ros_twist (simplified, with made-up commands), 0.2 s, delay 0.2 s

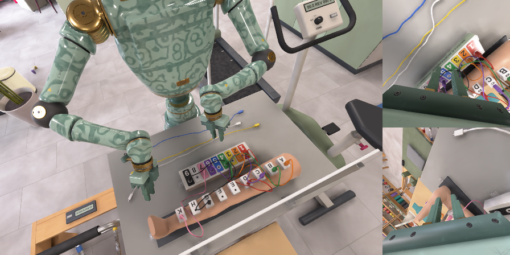R 494 -294 158, 50 -22 -84, -66 52 -54, 23. L 385 47 138, 30 3 -95, 80 53 27, 26. Base. Camera 716 -163 825, -52 15 -84, 40 91 -9

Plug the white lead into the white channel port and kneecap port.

right_twist: {linear: {x: -0.073, y: -0.068, z: -0.026}, angular: {x: -0.47, y: 0.24, z: 0.49}}
right_gripper: {position: 0.024}
left_twist: {linear: {x: -0.063, y: 0.101, z: -0.012}, angular: {x: 0.39, y: 0.21, z: -0.32}}
left_gripper: {position: 0.026}
cmd_vel: {linear: {x: 0.000, y: 0.000}, angular: {z: 0.00}}
